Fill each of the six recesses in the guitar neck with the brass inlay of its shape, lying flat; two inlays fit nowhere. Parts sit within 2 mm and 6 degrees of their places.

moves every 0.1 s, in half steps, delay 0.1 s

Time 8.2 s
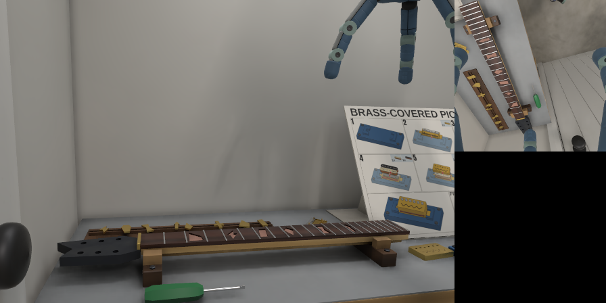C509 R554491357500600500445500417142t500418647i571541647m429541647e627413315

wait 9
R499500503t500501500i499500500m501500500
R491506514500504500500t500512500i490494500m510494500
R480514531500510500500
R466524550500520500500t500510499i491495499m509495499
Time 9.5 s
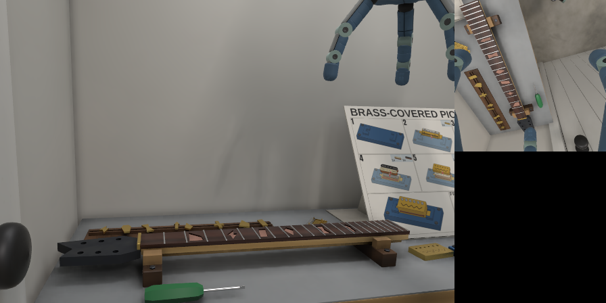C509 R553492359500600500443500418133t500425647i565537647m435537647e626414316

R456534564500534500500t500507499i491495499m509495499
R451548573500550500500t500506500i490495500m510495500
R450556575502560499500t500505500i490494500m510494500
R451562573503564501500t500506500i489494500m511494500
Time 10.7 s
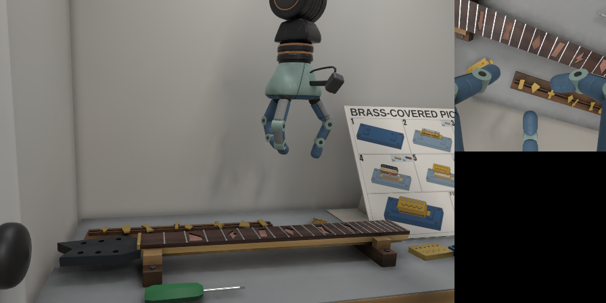C509 R528524396500600500400500497055t500456645i527516634m473516634e590430344

Rt500512489i489493499m511493499
Rt500510493i495497500m505497500
Rt500508497i495497500m505497500
Rt500506499m503498500
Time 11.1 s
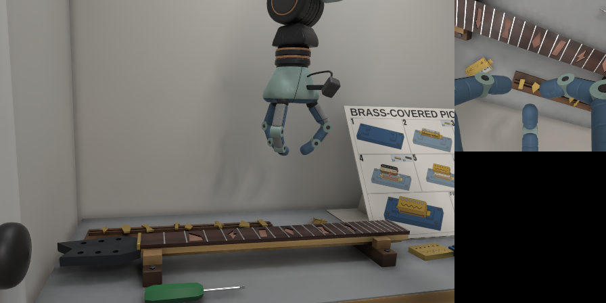C509 R528525396500600500400500498030t500471633i517510633m483510633e589431345

Rt500505500
Rt500504500i498499500 B503503500
Rt500507500 B509509500
B515516500
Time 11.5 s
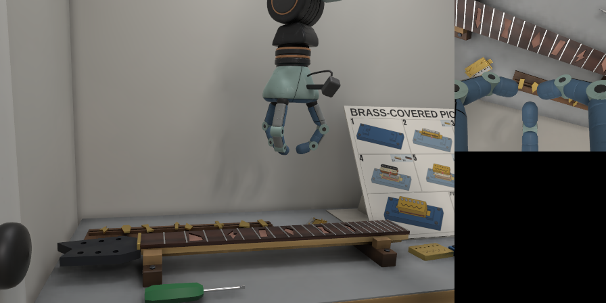C509 R527524396500600500400500498022t500477633i515508633m485508633e589431345

Rt500501499i499500499m501500499 B521521500
Rt500502498i497498498m504498498 B526525500
Rt500502500i501500500m500501500 B529529500
Ri501500501m499501501 B532533500
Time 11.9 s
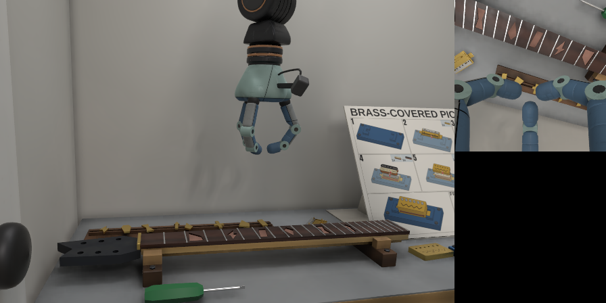C509 R513525393500600500400500498016t500482632i513507632m487507632e577431343

Rm498501501 B534535500
B535535500
B534534500
B533533500
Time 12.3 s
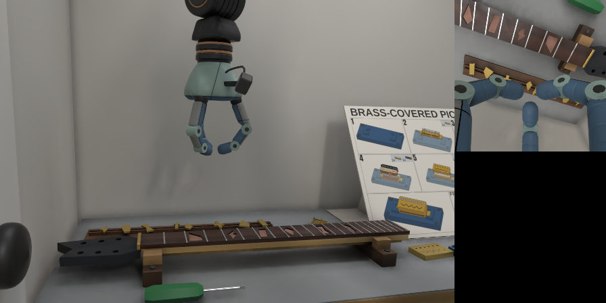C509 R492525389500600500400500498017t500483633i514508633m486508633e556431339

B531531501
B528529501
B523524500
B519519500
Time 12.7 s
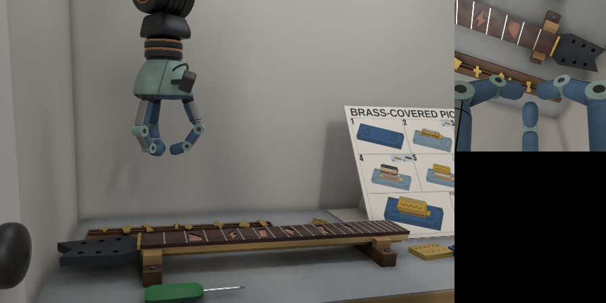C509 R473525385501600500400501497017t500483633i514508633m486508633e537431335

B514513500
B508507500
hold
hold
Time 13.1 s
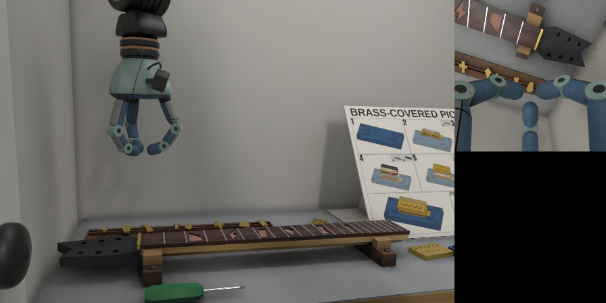C509 R466525384501600500400501497017t500483633i514508633m486508633e528431333

R500508517 B500500500
R494520534
R488538552
R489554565
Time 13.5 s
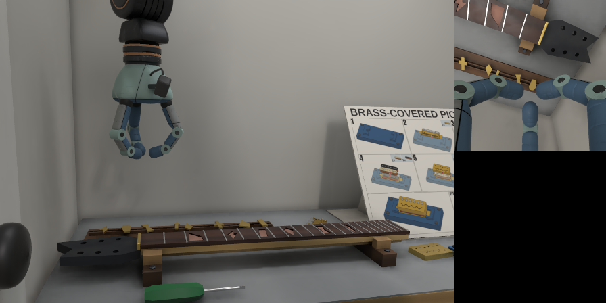C509 R465528389500600500400500497017t500483633i514508633m486508633e527433335

R490572568
R489584566
R489588554
R492584540
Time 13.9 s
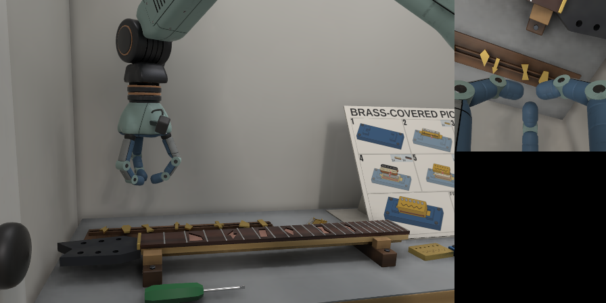C509 R463544403501600499400501497017t500483633i514508633m486508633e519445347

R496574527
R498560518
R500544511
R498530507
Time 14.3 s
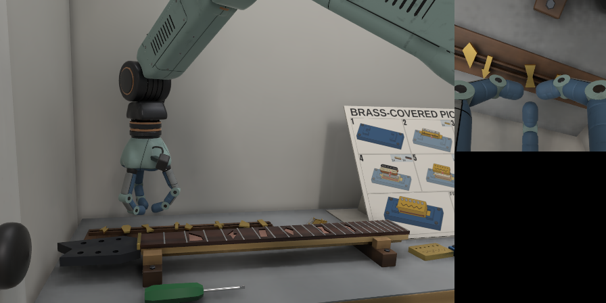C509 R462559409501600499400501497017t500483633i514508633m486508633e515456354

R499516503501500502500
hold
hold
hold
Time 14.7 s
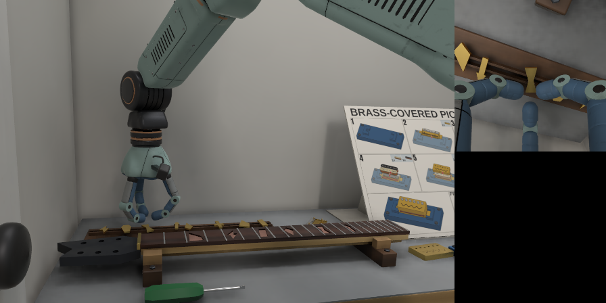C509 R462562409500600500400500497017t500483633i514508633m486508633e514458355

R498506501
R498514501
R498514501
R498510501
R500508500
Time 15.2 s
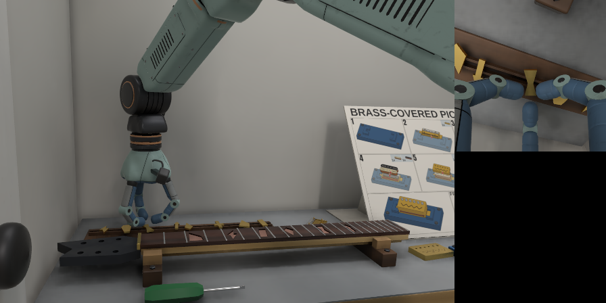C509 R461564410500600500400500497017t500483633i514508633m486508633e514459356

R500506500
hold
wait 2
R500502500
R500504500
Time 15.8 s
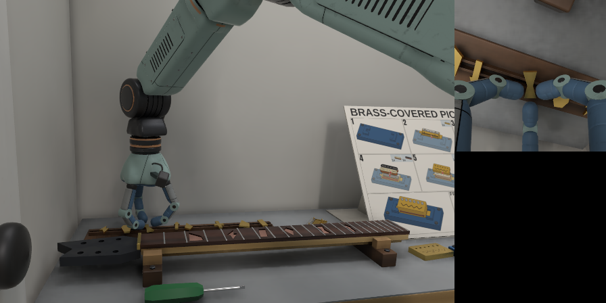C509 R461565410500600500400500497017t500483633i514508633m486508633e513460356

R500504500
R500504500
hold
R500504500
